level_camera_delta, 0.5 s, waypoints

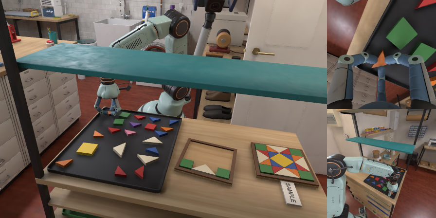R -218 535 955, 0 100 0, -15 0 -99, 19, tips 0 -18 133, 14 9 133, -15 9 133. Base. Camera 547, 2 47 88, 100 -4 0

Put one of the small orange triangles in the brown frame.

R500494500500500500485t500504498i494496497m506496496 B500500500
